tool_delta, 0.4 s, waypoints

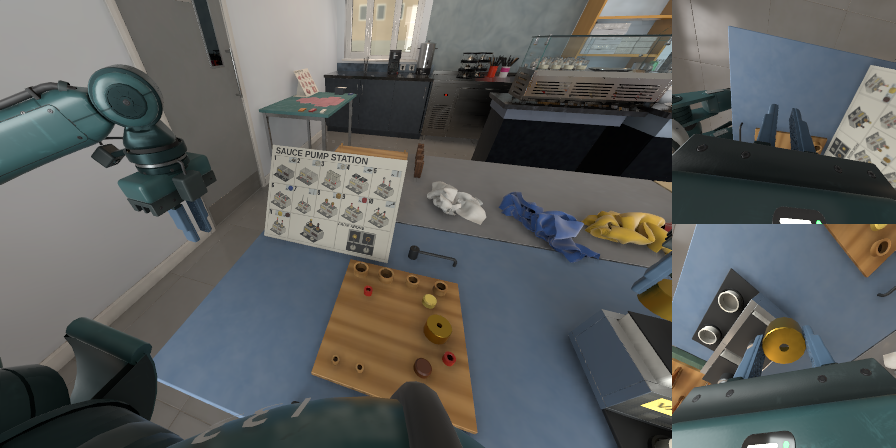R 476 281 179, 0 100 1, -57 -1 82, 51. L -245 258 305, 0 100 0, 34 0 94, 17. Base. Camera 519, 0 63 78, 100 0 0

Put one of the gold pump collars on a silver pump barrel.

R436440461501499491490 L500499500 B500500500
